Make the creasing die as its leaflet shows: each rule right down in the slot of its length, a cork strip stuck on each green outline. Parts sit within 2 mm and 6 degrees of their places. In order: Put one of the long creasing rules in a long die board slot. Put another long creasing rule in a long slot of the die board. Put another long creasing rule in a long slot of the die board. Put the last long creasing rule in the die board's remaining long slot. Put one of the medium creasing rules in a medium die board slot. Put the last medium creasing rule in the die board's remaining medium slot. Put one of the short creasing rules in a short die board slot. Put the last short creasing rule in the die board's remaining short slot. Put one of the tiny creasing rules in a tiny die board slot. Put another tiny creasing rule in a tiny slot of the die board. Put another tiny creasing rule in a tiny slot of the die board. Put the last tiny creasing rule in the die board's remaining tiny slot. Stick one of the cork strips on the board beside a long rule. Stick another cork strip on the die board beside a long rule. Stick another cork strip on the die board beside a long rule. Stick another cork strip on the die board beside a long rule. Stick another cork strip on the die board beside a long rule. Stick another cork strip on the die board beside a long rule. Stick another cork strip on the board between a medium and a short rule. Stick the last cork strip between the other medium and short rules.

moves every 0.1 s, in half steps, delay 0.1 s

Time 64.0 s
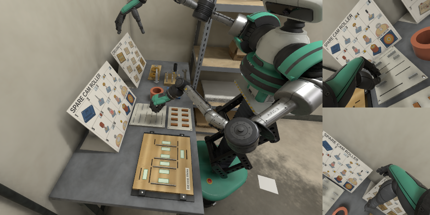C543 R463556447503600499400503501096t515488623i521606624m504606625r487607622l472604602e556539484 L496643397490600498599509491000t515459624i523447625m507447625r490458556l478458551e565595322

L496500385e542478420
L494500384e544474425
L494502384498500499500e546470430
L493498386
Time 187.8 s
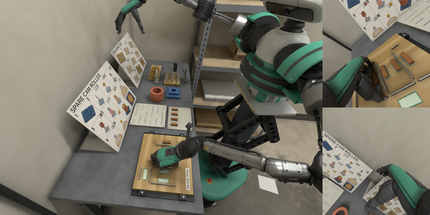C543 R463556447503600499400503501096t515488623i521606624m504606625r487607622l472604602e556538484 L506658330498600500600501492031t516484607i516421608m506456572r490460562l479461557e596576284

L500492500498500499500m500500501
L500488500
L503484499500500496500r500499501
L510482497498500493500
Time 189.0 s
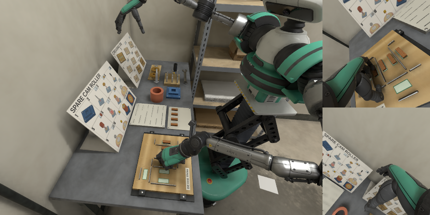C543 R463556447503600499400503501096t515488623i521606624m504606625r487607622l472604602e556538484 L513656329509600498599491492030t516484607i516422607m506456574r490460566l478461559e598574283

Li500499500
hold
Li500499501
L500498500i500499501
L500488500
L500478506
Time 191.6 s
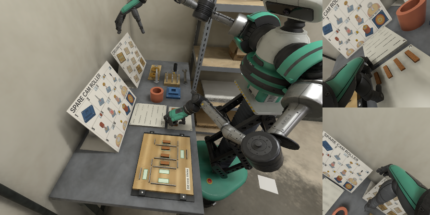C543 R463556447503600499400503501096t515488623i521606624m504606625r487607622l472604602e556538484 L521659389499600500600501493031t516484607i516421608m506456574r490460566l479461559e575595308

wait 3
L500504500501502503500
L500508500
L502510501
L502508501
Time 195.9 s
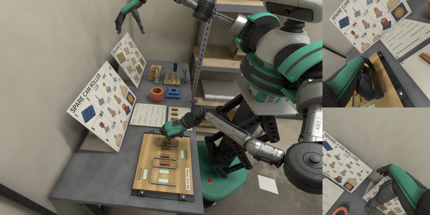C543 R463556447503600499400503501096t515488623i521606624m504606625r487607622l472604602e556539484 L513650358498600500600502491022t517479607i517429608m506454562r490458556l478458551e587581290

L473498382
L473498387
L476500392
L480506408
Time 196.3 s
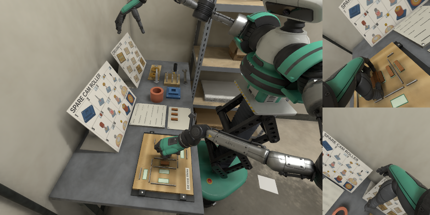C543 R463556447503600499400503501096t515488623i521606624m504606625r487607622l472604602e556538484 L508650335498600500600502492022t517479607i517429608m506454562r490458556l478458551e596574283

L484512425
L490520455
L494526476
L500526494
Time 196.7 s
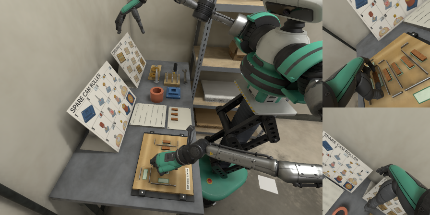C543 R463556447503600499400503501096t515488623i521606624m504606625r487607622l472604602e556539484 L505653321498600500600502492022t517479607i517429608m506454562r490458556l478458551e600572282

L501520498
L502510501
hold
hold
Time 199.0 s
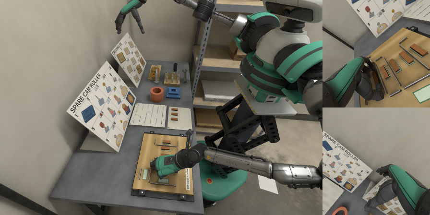C543 R463556447503600499400503501096t515488623i521606624m504606625r487607622l472604602e556539484 L505658321499600500600501491027t517482607i517426608m506454562r490458556l478458551e598574283

Lm500502507r500501506l500501503
Lm500501507r500501504l501501506
Lm500500505r500500503
Lm500500504r500500502l501501504
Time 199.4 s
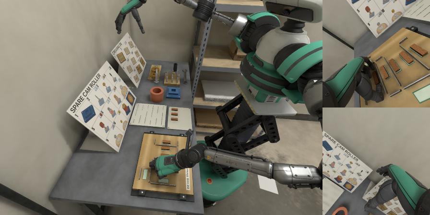C543 R463556447503600499400503501096t515488623i521606624m504606625r487607622l472604602e556539484 L505658321499600500600501491031t516485608i516421608m506457570r490460561l478460556e598574283

L500496500r500500502
L500492500r500500502
L500488500498498499500r500500502
L504484500499498497500r500500502
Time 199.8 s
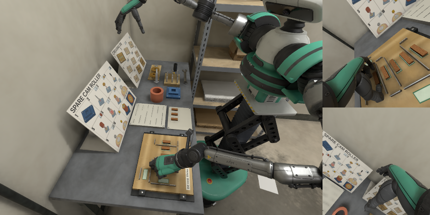C543 R463556447503600499400503501096t515488623i521606624m504606625r487607622l472604602e556539484 L505657321499600500600501492031t516485608i516421608m506457574r490460564l479461559e599574282

L509482499498500493500
L522486498500500489500
L531492497499500487500
L531500497498500489500
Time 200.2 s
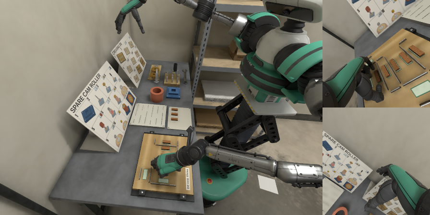C543 R463556447503600499400503501096t515488623i521606624m504606625r487607622l472604602e556539484 L509654321504600499600496492031t516485608i516421608m506457574r490460566l479461560e599572282

L520506499
L511512498500500496500
L504512500
L502508501
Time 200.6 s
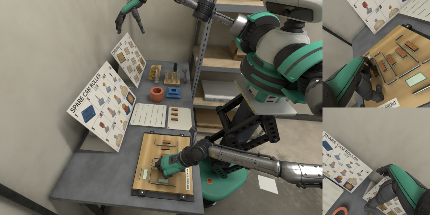C543 R463556447503600499400503501096t515488623i521606624m504606625r487607622l472604602e556539484 L512655320509600498599491492031t516485608i516421608m506457574r490460566l479461560e601571281

hold
L502504501
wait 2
L502494501
L501482503
L501472513
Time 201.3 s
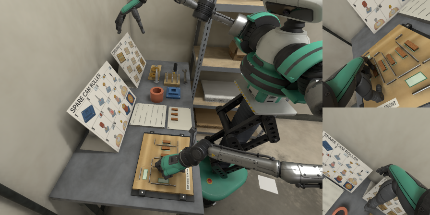C543 R463556447503600499400503501096t515488623i521606624m504606625r487607622l472604602e556539484 L512656320509600498599491492031t516485608i516421607m506457574r490460566l479461560e601571281

L503472531e496488499
L507480559501500503500
L509492583
L514500602501500503500
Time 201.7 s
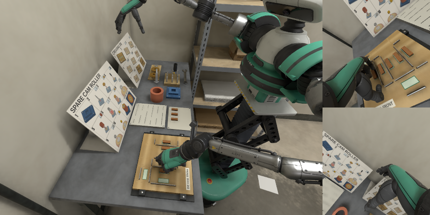C543 R463556447503600499400503501096t515488623i521606624m504606625r487607622l472604602e556538484 L513651324509600498599491492031t516485608i516421608m506457574r490460566l479461560e600570281

L514500613500500504500
L515500617500500504500
L514500619500500504500
L515500617500500504500
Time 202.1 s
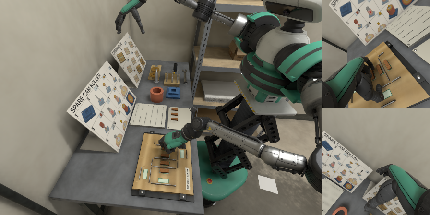C543 R463556447503600500400503501096t515488623i521606624m504606625r487607622l472604602e556538484 L516651348506600499600494492031t516485608i516421608m506457574r490460566l479461560e593576285

L516500618500500504500e444540549
L515500617500500504500e441540557
L515498617502502507500e442540566
L515502615e447544570
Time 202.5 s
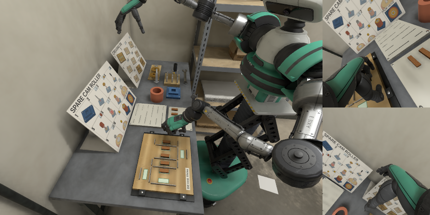C543 R463556447503600500400503501096t515488623i521606624m504606625r487607622l472604602e556538484 L518651368503600499600497493031t516485608i516421608m506457574r490460566l479461560e581585295

L513502610500500504500e451540575
L512512595500500504500e461538573
L511520577e474532561
L507532548e488526542
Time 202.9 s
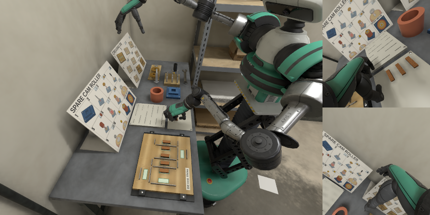C543 R463556447503600499400503501096t515488623i521606624m504606625r487607622l472604602e556538484 L521652393499600500600501492031t516485608i516421608m506457574r490460566l479461560e572593310

L503534525
L502530507
L501520503
hold
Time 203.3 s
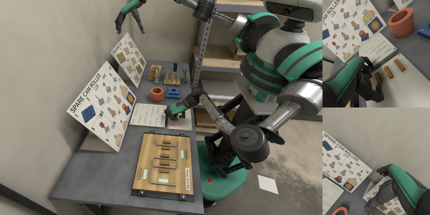C543 R463556447503600499400503501096t515488623i521606624m504606625r487607622l472604602e556538484 L522658400499600499600501492031t516485608i516421608m506457574r490460566l479461560e570597316

hold
hold
L501500498
hold
hold
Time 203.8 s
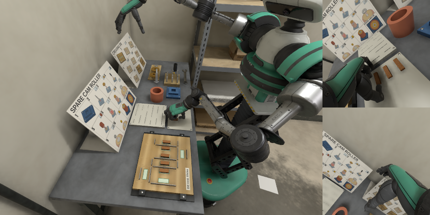C543 R463556447503600499400503501096t515488623i521606624m504606625r487607622l472604602e556538484 L522660400499600500600501492031t516485608i516421608m506457574r490460566l479461560e571598316

hold
L500504500
L500508500
L500510500
L501508498
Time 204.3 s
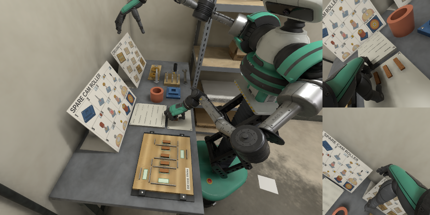C543 R463556447503600499400503501096t515488623i521606624m504606625r487607622l472604602e556538484 L522660400499600500600501492031t516485608i516421608m506457574r490460566l479461560e571598316

L501506498
hold
hold
hold
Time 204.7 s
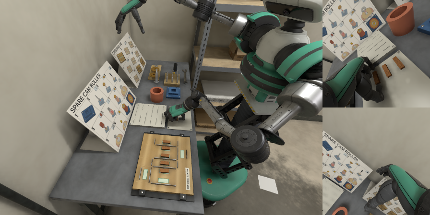C543 R463556447503600499400503501096t515488623i521606624m504606625r487607622l472604602e556538484 L522662400499600500600501492031t516485608i516421608m506457574r490460566l479461560e571598316

Lt500496499i500505500
hold
Lt500496499i500505500
L500500500t501495500i501505500
Li501505500
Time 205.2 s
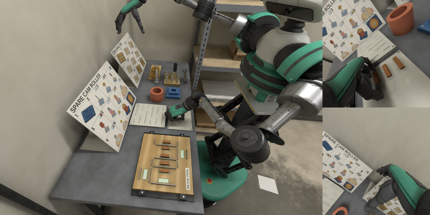C543 R463556447503600499400503501096t515488623i521606624m504606625r487607622l472604602e556538484 L522662400499600500600501492024t516480607i516427608m506457574r490460566l479461560e571598316

Lt500499500i500500499
L502500501t500500499i500502499
Lt500498499i501505498m500500498r500499498l500500498
Lt500495499i501507498m500500497r500500497
Lt500495499m500500497r500500497l501500497
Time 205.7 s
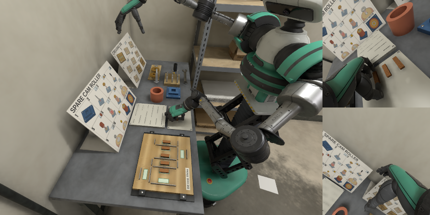C543 R463556447503600499400503501096t515488623i521606624m504606625r487607622l472604602e556538484 L522662400499600500600501492022t516480606i517429607m506457573r490460565l479461559e571598316

Lt501493498i501507498m500500497r500500497
Lm500500497r500500497l501499497
Lm500500497r500500497
Lm500500497r500500497l500500498
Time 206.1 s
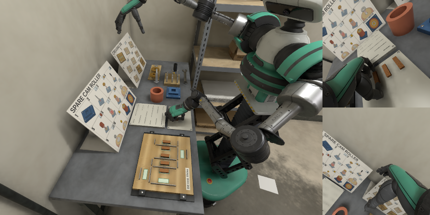C543 R463556447503600499400503501096t515488623i521606624m504606625r487607622l472604602e556538484 L522662400499600500600501492021t517479607i517429607m506457569r490460561l479461556e571598316

Lt500494498m500500497r500499497l500500498
hold
Lm500500497l500499498
Lm500499498r499499498
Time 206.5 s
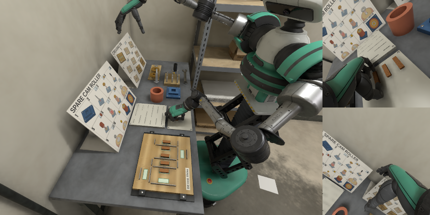C543 R463556447503600499400503501096t515488623i521606624m504606625r487607622l472604602e556538484 L522662400499600500600501492021t517479607i517429608m506457566r491459558l479460553e571598316

hold
L500498500
L500490500m500499499r500498499l500499499
L499478497
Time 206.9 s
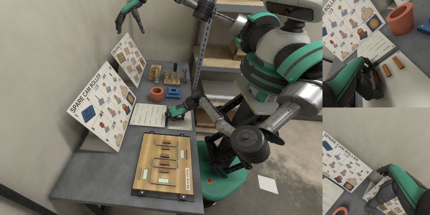C543 R463556447503600499400503501096t515488623i521606624m504606625r487607622l472604602e556538484 L522662400499600500600501492022t517479607i517429608m506456564r490458556l479459551e571598316

L497458486
L495446470
L488452442e511462449
L483466416e526456433
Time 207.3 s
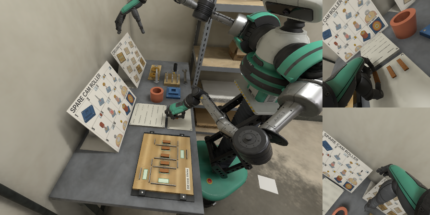C543 R463556447503600499400503501096t515488623i521606624m504606625r487607622l472604602e556538484 L521656398499600500600501492022t517479607i517429608m506455563r490457556l478458551e571596313

L479482395500498500500e540456425
L479492389e550458427
L480500385e552458432
L478500384
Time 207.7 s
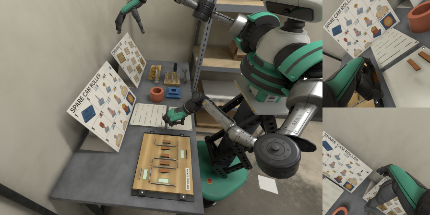C543 R463556447503600499400503501096t515488623i521606624m504606625r487607622l472604602e556538484 L518650381498600500600502493022t517479607i517429608m506455563r490457556l478458551e578587299

L478500386
L478498386
L478500386
L478500384
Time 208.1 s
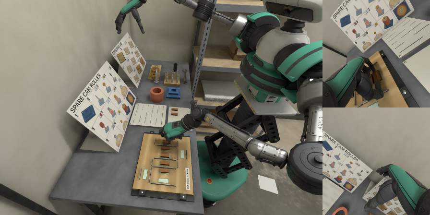C543 R463556447503600499400503501096t515488623i521606624m504606625r487607622l472604602e556538484 L513650355498600500600502492022t517479607i517429608m506455563r490457556l478458551e589579288

L478500384
L478498386
L478498391
L480500398
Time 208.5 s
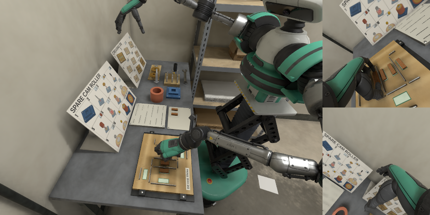C543 R463556447503600499400503501096t515488623i521606624m504606625r487607622l472604602e556539484 L509650332499600500600501492022t517479607i517429608m506455563r490457556l478458551e598572282

L483506412498498499500
L486514430
L493522458
L497528480500500500500
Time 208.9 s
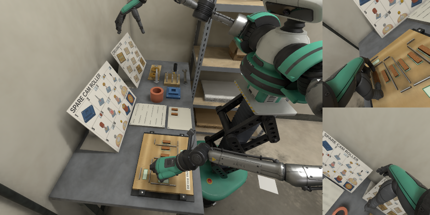C543 R463556447503600499400503501096t515488623i521606624m504606625r487607622l472604602e556539484 L505651314499600499600501493022t517479607i517429608m506455563r490457556l478458551e602570281

L500524496
L501518498
hold
hold
